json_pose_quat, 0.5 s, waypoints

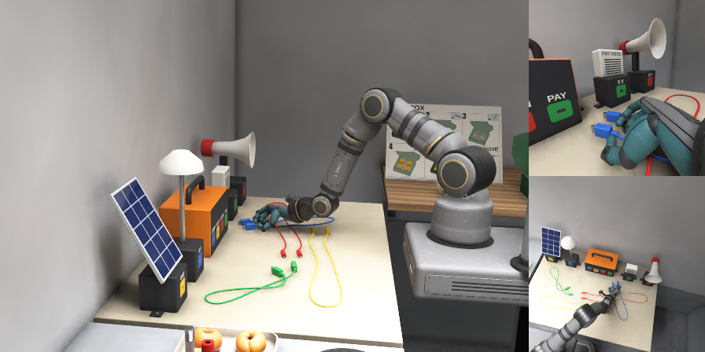R 571 -240 7, 75 28 -61, 45 -88 15, 10, tips 15 23 90, 14 55 91, 6 36 62. Base. Camera 338 1408 579, 12 -96 -25, -99 -13 1
{"arm": {"position": [0.571, -0.240, 0.007], "rotation": [0.037, -0.863, -0.242, -0.442], "gripper": 0.010, "thumb": [0.015, 0.023, 0.090], "index": [0.014, 0.055, 0.091], "middle": [0.006, 0.036, 0.062]}, "base": [0.000, 0.000, 0.000]}

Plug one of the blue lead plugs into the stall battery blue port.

{"arm": {"position": [0.571, -0.242, 0.004], "gripper": 0.001, "thumb": [0.015, 0.028, 0.090], "index": [0.015, 0.047, 0.091]}}
